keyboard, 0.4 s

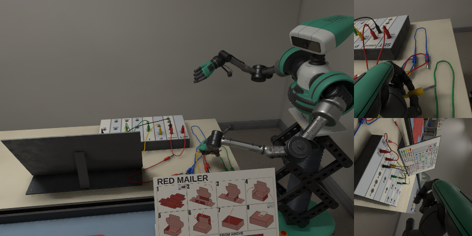R 100 651 1642, -77 59 23, -29 -2 -96, 18, tips 17 24 107, 17 70 108, 6 43 74, -10 40 66, -21 39 59. L 184 878 1246, 34 91 23, 58 -1 -82, 2, tips 18 -34 106, 18 -57 108, 7 -44 69, -9 -40 60, -20 -39 55. Base. Camera 924, 0 48 88, 100 0 0

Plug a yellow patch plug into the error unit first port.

R> x1 L> a6 r89 s5 k7 e5 j11 x2 thumb 1 -5 -4 index 1 5 -4 middle 0 0 -5 ring -1 -1 -2 little -1 -1 -2
